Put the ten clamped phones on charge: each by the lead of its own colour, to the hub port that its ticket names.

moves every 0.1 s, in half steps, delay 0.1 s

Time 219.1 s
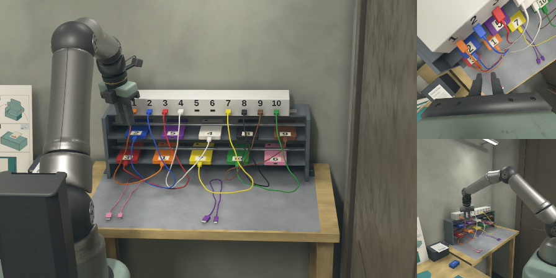C524 R441688705516598511571496430020e428601615

R487546417495602494500
R490546420493602493500
R490548426492602494500e473512508
R490548429492602497500
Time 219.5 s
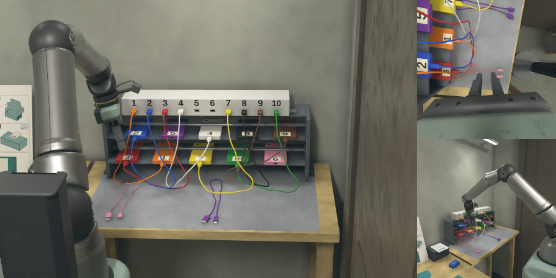C524 R438699687523597491502490400020e417599612

R491546430490600498500
R491546436492600500500
R490546444492600500500
R493548450491598502500
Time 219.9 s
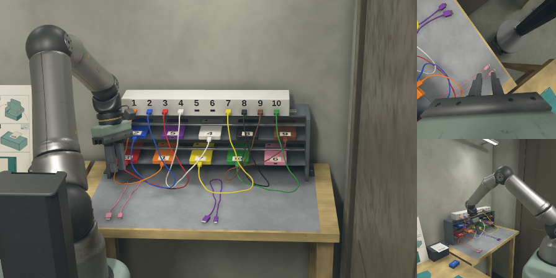C524 R436709672509596472432485429020e414603615

R494550460493592504500
R497554484496570504500
R498562507497546503500
R500566521499524501500
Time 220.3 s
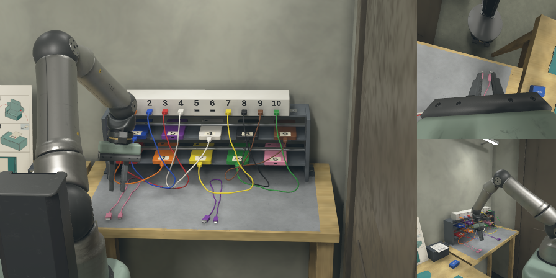C524 R435721666487594468404481481020e416607619

R503560524
R501542516
R500526506
hold
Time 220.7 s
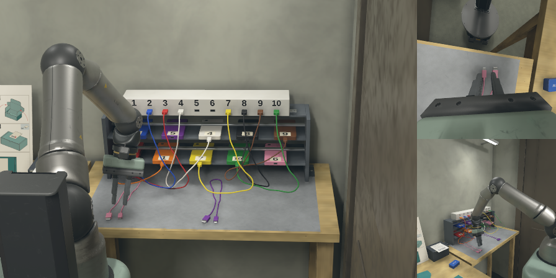C524 R435732670485594468403480488020e418616627

hold
R500500500
hold
R500504500499502496500
R500518500496512477500
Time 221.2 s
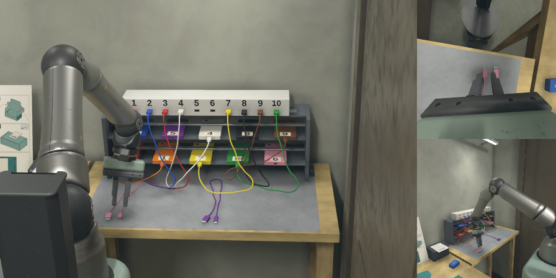C524 R435733670485594469403480488020e418617627

R500532500492520461500
R499534501496514471500
R501528501499506490500
R503516500
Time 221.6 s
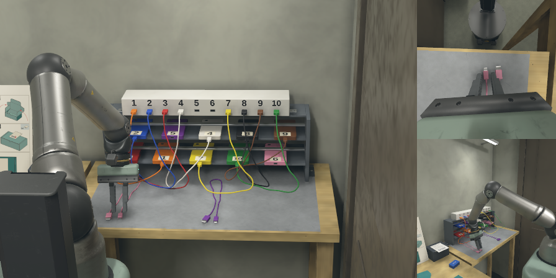C524 R435739670500594466400499498020e408623629

R499506501500500500480
hold
hold
hold
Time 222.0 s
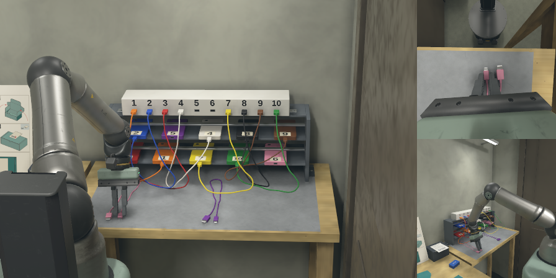C524 R435741670500594466400500499011e408624630

R500498500
R501490499
R500478497
R498458486
R501442475499496499500
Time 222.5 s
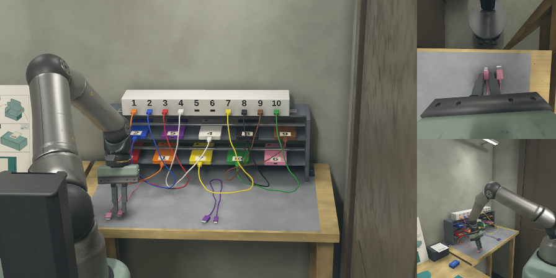C524 R435737670500594466400500499011e408623629

R519434467499482499500
R540434467500466500500
R569438473500444500500
R593442484499424499500
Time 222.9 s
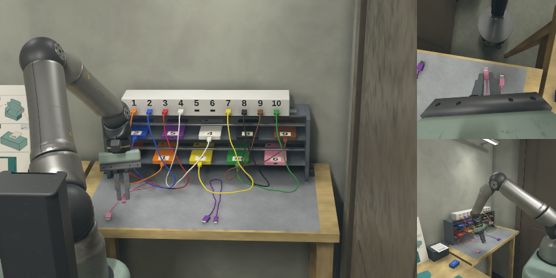C524 R442723663507594467402500480011e408611621

R604446490499416499500
R609450493500412500500
R613462498500408500500e557456465
R616476503499406499500
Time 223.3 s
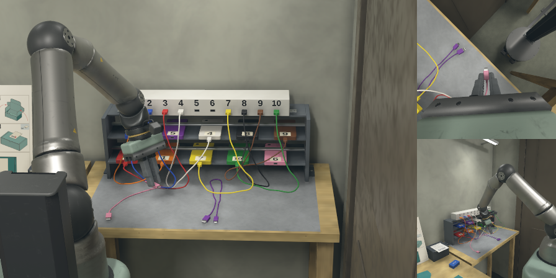C524 R465712661526594478435500424011e416600613

R618488509500406500500
R621496512500404500500
R618500512500406500500
R611500513500410500500
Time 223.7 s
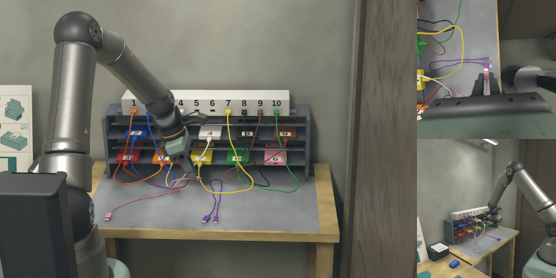C524 R492709663534594500502500400011e432594607

R604496514500416500500
R595492517501424499500
R592490519500426500500
R594488523500426500500
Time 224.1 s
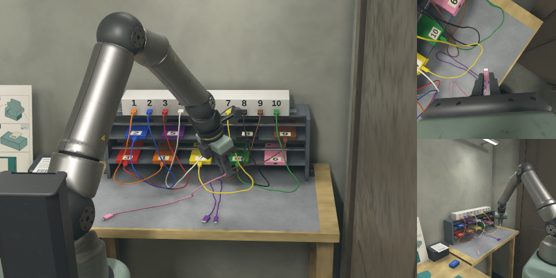C524 R514708666528594520560500420011e456593600

R598484525501424501500
R599484529501424501500
R600488537500424500500
R580508547500440500500
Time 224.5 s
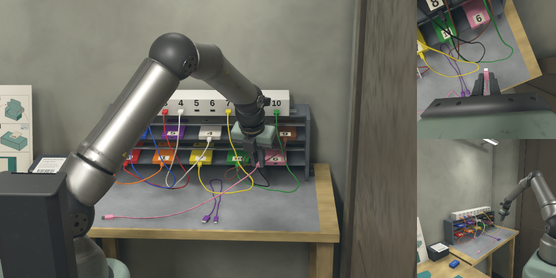C524 R535705672512594532594500466011e483602589

R551530557501462499500
R525550566501482499500
R512560573
R506558570
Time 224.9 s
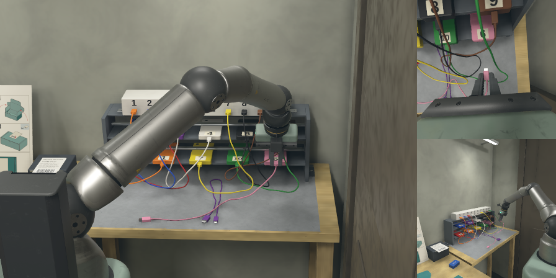C524 R546713685503594534600501490011e497622593

R504546561
R504530550
R502520541
R501512528
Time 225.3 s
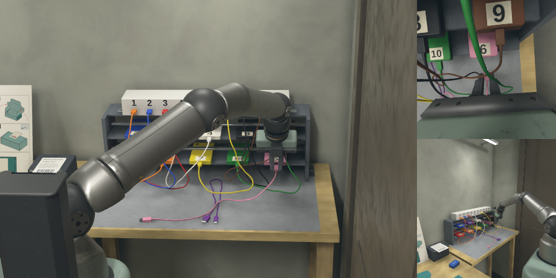C524 R547721698503594534600500490011e497638605

R500506518
R501502510
hold
hold
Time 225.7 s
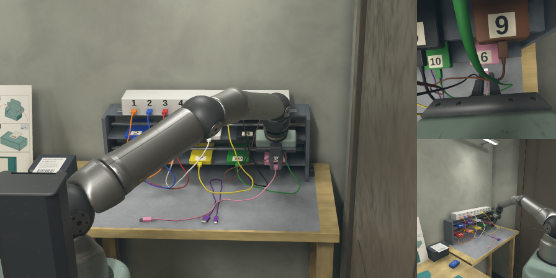C524 R547723702503594534600500490011e496644609

hold
hold
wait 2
R500500503
R498500507503500500500
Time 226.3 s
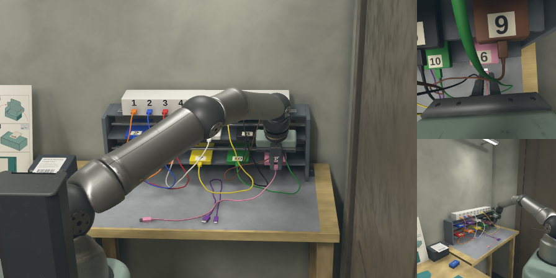C524 R547723702503594534600500490011e496644609

R500500508
R502500509
R499500511
R499500514
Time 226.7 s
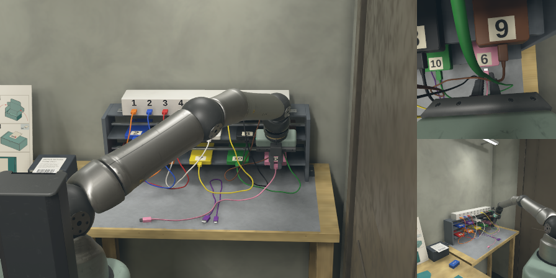C524 R547723703503593535600500490011e496646610

R500500518
R502500523
R503500521
R502500520
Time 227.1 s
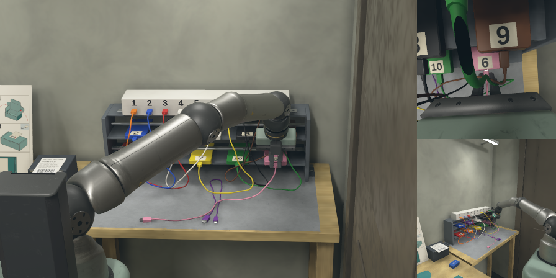C524 R547723705503594534600501490011e494650613

R503500521
R503500519
R504500513
R503500506
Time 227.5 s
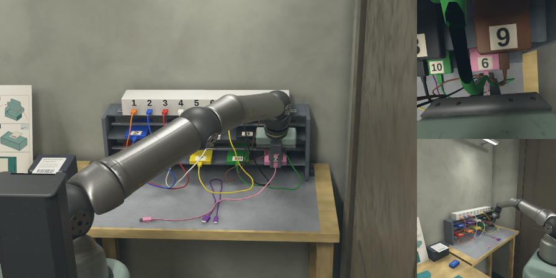C524 R547723705502594533600501490011e494652614

R501500504
hold
hold
R500500503
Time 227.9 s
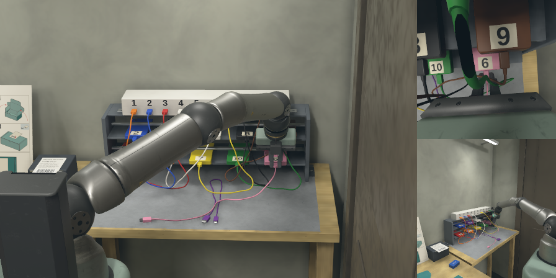C524 R547723705503594535600500490011e494649612

R500500500501500499510
R500500500500500500508
R500498500500500500500
R500492497
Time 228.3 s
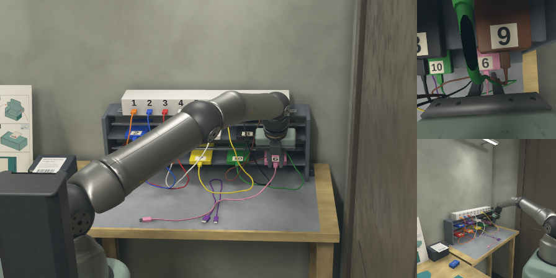C524 R547723705503594535600500490020e495648612

R501480489
R500464476
R496448463e511432458
R494438449
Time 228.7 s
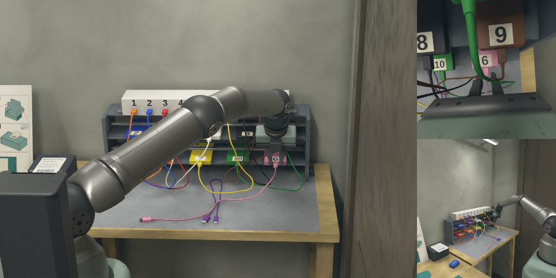C524 R547719703503594535600500490019e495642609

R494438436
R490440431
R481446431499496501504
R459468443499490501500
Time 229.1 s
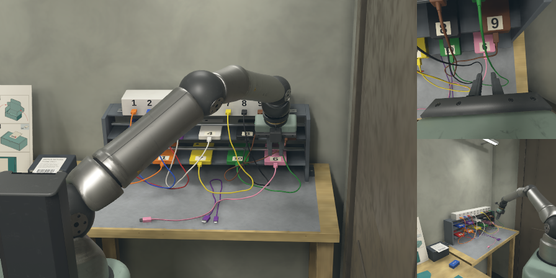C524 R545705689504593535600500490019e496623596

R433492455497486500500
R408516467497480500500
R394532474497472500500
R388540477496462498500
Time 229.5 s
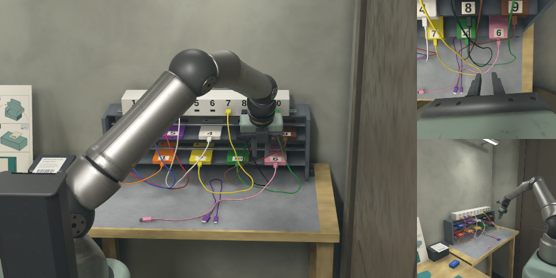C524 R531702679500594535600499501023e492609586

R388540477495454497500
R388538477495444497500
R388538477493436495500e503502497
R388540477495432494500
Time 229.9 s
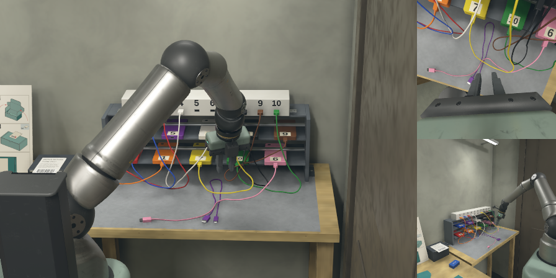C524 R506711674491595530593498535023e489605584

R386540478496428493500
R386538478496422493500
R388538477496416490500
R391538477499412490500
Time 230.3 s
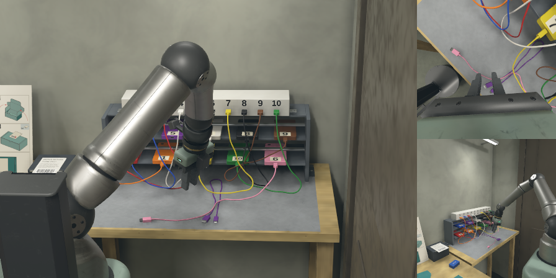C524 R481720669483597519560495580023e489606587

R395538479502414490500
R417540483502430493500
R441540488500452494500
R471532494500474497500
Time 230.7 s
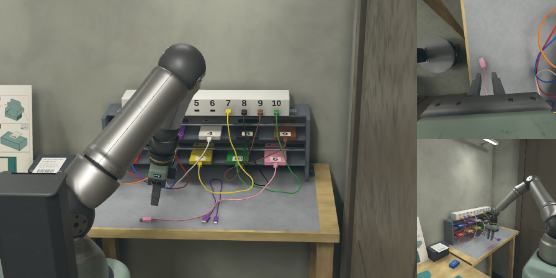C524 R459728664482598508501492600023e487610594

R490522498
R499510499
R500502500
hold
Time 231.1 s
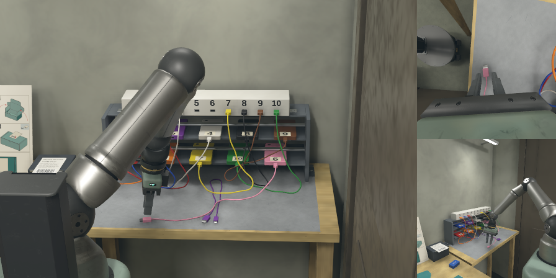C524 R455734663482598506489492599023e486613598

hold
R501518501491500508500
R500534503482498513500
R500536503487498509500
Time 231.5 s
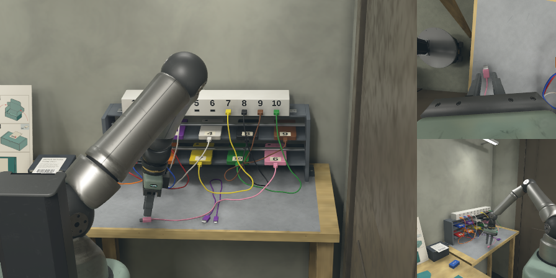C524 R455736663479598501490496599023e488615599

R497526500
R500514497499500501500
R503506500500500500477
hold
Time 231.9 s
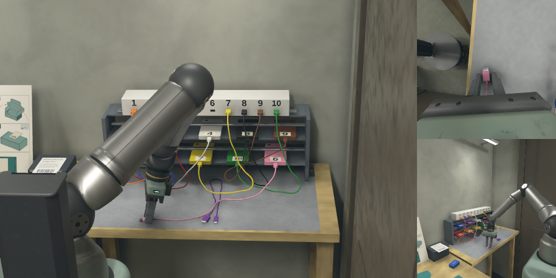C524 R455741663476597497489500599018e491623602

R499500501500500500500
R500500500
R500498500
R500490500
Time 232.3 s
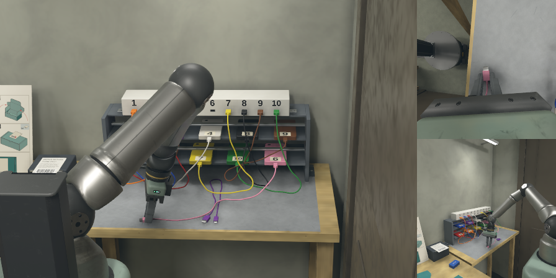C524 R455741663476597497489500599015e491623602

R500478500
R500456500
R503434503500502500500e499466472
R512422511500514500500e498462467
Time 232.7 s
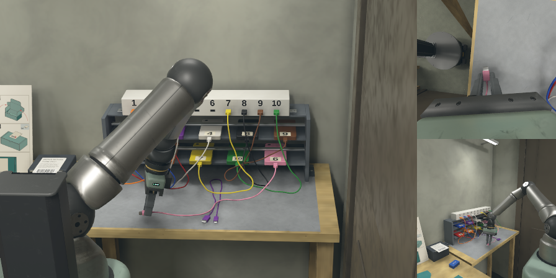C524 R455734664476597497489500599015e490619600

R526420525500528500500
R541422546500546500500
R556428560500564500500
R566434567500574500500
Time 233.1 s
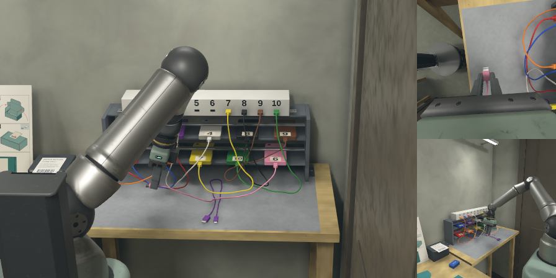C524 R462716671476597504517500599015e488611594

R568438573500578500500
R571442576501580501500
R574444576500580500500
R574444576500580500500
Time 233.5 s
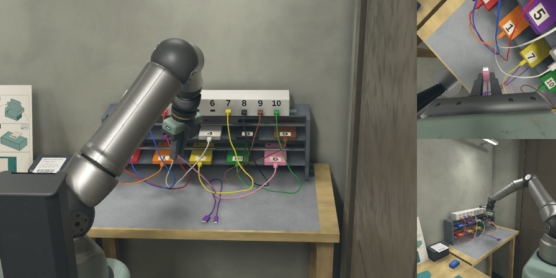C524 R478703687482597517570501571015e483607595

R572444578501582499500
R571444576501580499500
R567446572501574499500
R553460565500560500500
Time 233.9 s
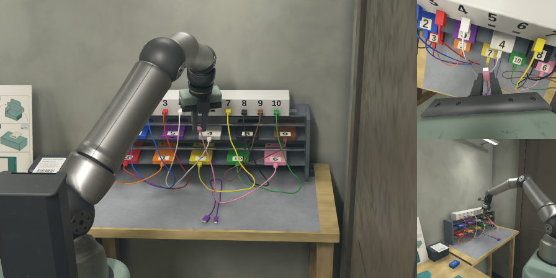C524 R494690704495597524598501518015e476608604

R539476556500542500500
R523492547500524497500
R511504536
R504508526
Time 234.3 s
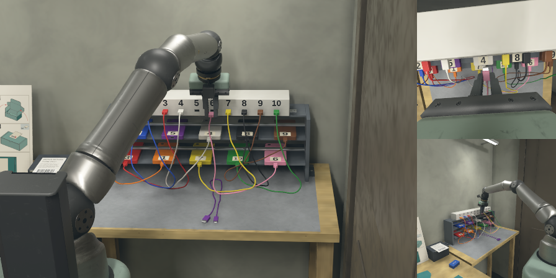C524 R501685716502597524600500490015e472618615

R503506516
R500502508
hold
hold
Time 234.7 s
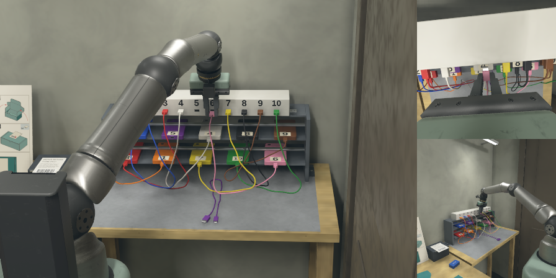C524 R502687719503597524600500490015e472623619

hold
R500500503
R501500504501500501500
R500500506
R501498507
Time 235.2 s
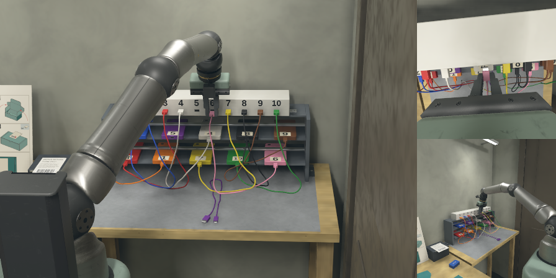C524 R502687719502597525600500491015e472624619

R501500516
R503500519
R500500518
R503500521
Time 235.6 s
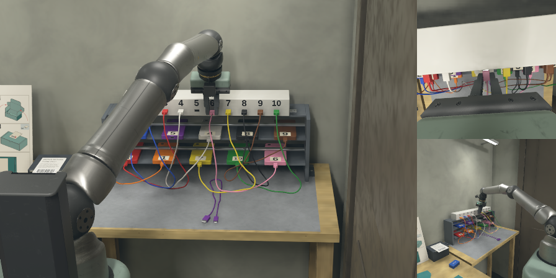C524 R502686721502597524600501491015e471628622

R503502521
R502502520
hold
hold
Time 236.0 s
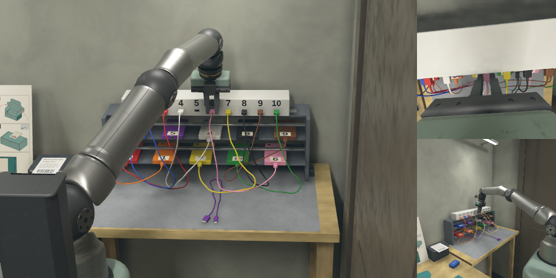C524 R502686723501597523600501490015e470633625

R502502511
R503502506
R501502504
hold
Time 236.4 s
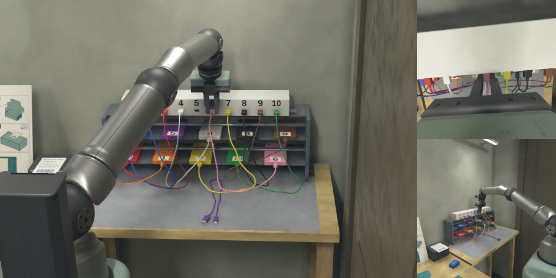C524 R502686723502597524600501490015e470631624

hold
R500500503
R500500500501500499510
R500500500501500499508
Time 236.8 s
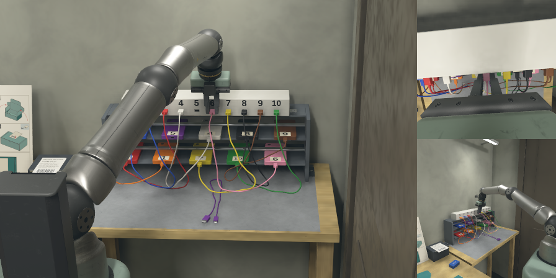C524 R502686723502597524600500491015e470630623

hold
R502492496
R501482489500502500494
R497476473500510500500
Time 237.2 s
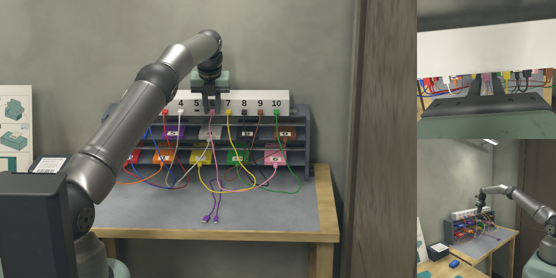C524 R502686722503597525600500491023e471628622

R497478452500522500500e507428454
R496498426500544500500
R495522405500564500500
R495536392499574501500
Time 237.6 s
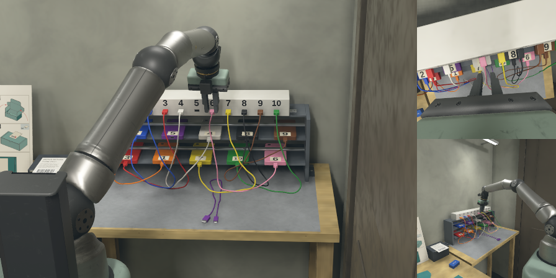C524 R502683712507597524596500472017e470613612

R496544388499580501500
R496550391499586501500
R494552401499590501500
R499552415499594501500
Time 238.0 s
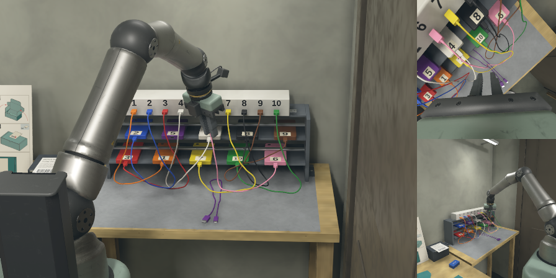C524 R501692688519597516563500422017e461597602

R501554426499598501500
R501556432499600501500e476510524
R499556436500600500500e483518529
R502556442499602499500e487524533
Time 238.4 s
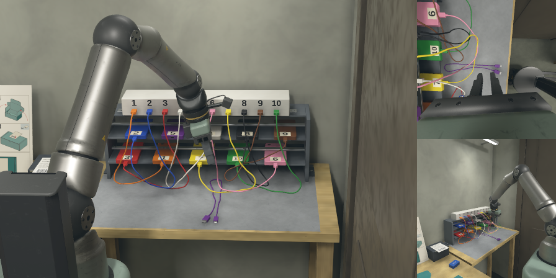C524 R500704671524597499493500400017e453596604

R501556453500602500500
R504556472500600500500
R506556489500600500500
R507556502500598500500
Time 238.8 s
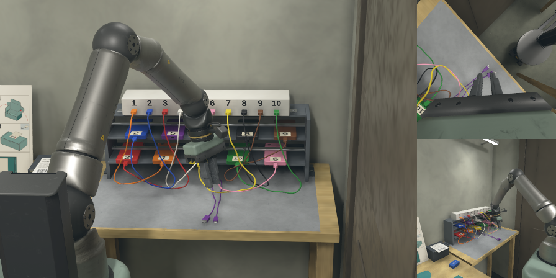C524 R501716660516597482425500434017e451603613

R508556506500594500500
R507552507500574500500
R504548507500552500500
R503536503500528500500
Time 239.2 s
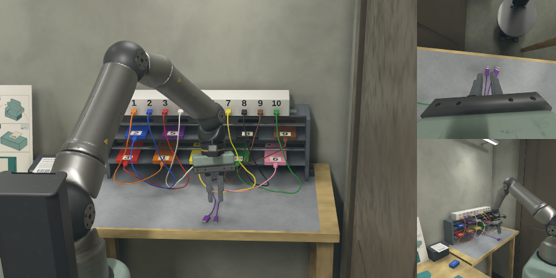C524 R503728661501597475400500496017e455616622

R500524500500510500500e514514504
R500510500e509502498
hold
R500500500
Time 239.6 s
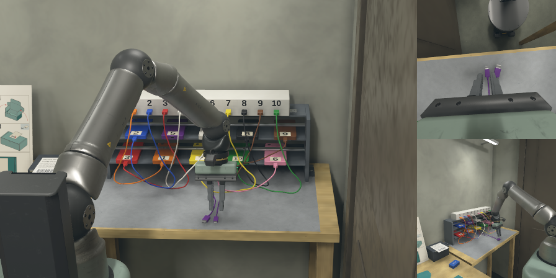C524 R503734662498597475400500510017e457620624

hold
R500502503503500500492
R499508514520500498500
R501516526537500496500
